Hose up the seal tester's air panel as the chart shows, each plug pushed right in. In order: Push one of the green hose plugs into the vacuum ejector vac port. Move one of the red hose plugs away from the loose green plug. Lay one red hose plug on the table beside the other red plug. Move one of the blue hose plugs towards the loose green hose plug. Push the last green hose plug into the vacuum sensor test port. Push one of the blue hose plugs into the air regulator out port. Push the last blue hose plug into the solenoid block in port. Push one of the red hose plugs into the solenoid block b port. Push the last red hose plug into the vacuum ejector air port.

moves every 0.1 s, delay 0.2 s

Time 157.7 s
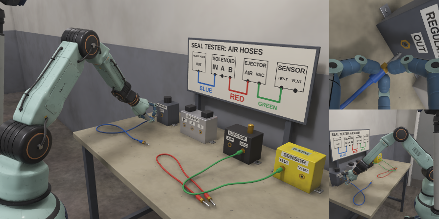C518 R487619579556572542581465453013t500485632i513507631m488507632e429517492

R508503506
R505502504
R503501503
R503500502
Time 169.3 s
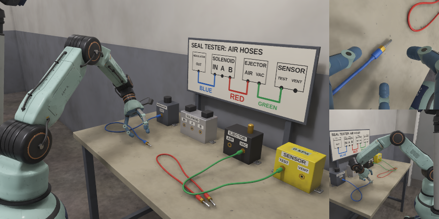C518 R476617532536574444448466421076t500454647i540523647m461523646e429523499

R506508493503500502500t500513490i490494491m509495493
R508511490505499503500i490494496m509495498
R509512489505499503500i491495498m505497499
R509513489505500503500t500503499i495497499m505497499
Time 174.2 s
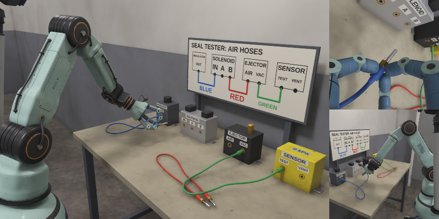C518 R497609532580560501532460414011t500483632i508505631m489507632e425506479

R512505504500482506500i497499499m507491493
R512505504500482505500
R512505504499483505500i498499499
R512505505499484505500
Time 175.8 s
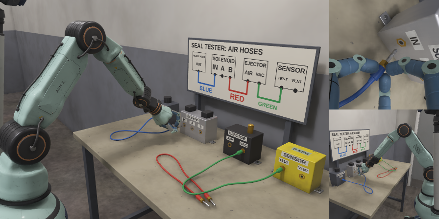C518 R515618543558572539577467446011t500483632i509506632m489507632e438510476

R504500503500499500500
R505499504500498500500
R504499503
R502499502500499500500
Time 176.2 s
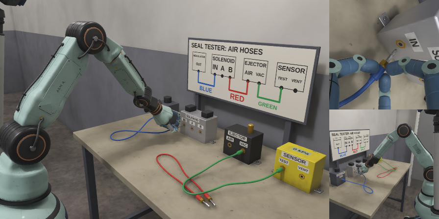C518 R516618544558572539577467446011t500483632i509506632m489507632e439511476

R501500501
hold
hold
hold
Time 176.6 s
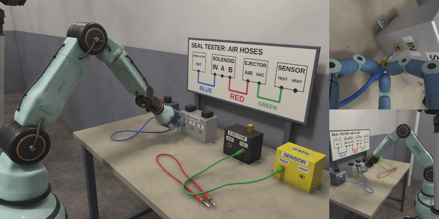C518 R517618545557572540578467448011t500483632i509506632m489507632e439512476

R500499500
hold
R501500501
R502500502
R503500502
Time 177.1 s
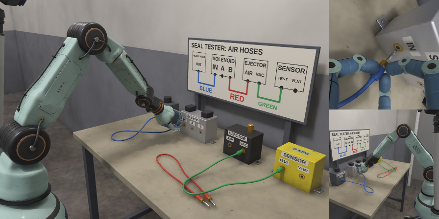C518 R517618545557572540578467448011t500483632i509506632m489507632e439511476

R504500502
R504500502
R503501502i500500499
R502501502
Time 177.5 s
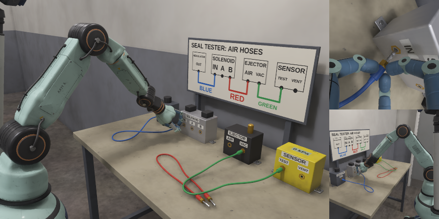C518 R519618546557572540578466448011t500483632i509506632m489507632e440512477

R502500502
R502499502t500505497i498498498m503495497
R502499502t500504498i499499499m502496498
R502499502
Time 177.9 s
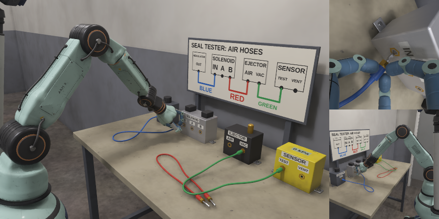C518 R520618547557572540578467448011t500483632i509506631m489507632e441513477

R502499501
R503499501502500498500
R504500501504500495500
R503500502505500492500
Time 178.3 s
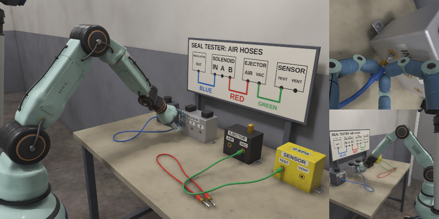C518 R521618548557571540578466448011t500483633i508505630m489507632e441513477

R504500503507500490500t500505497i499499499m504495497
R503500504508500491500i498499499m505495496
R502499503506500494500t500506496i497498498m506495495
Rm507494494
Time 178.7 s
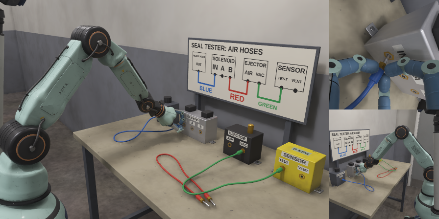C518 R522617548565561546574462445010t500483632i508505630m489507632e442514478

Rt500507496i497498498m508493494
R501500501500500500500i498499499m508493493
R501500501501500499500t500509495i496498497m510492491
R501500500503500496500t500509494i495497496m511491490
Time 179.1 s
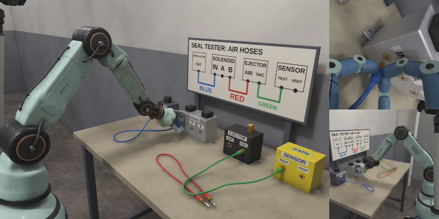C518 R522617549567557548573462443009t500483632i507504629m489507632e442515479

R501499500504500494500
R502499502503500495500i496498497
R504499503
R505499503501500499500
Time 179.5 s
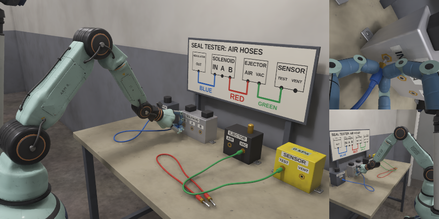C518 R522617549570551550571460442008t500484632i505503628m489507632e443516480

R505499503
Rt500510494m512491489
hold
hold
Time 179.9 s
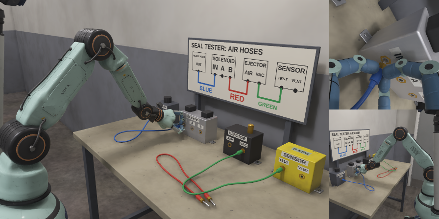C518 R523617550570550551570460442008t500483632i505503627m489507632e443517480

Rt500506496i498499499m508494493
Rt500502499i499500500m502498499
Rt500498500i501501500m499501500
Rt500496500i504502500m497502500
Rm497502500
hold
Rt500501501i506503503m498501501
Ri507504504m498501501
